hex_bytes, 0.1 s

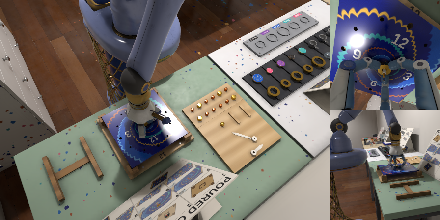R -68 674 332, 0 100 0, -85 0 -52, 20, tips 0 -19 132, 16 8 131, -15 9 131. Base. Camera 715, 1 86 50, 100 -1 0

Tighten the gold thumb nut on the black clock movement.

800800800802803AE2F6B800800800800800800800800800800800800
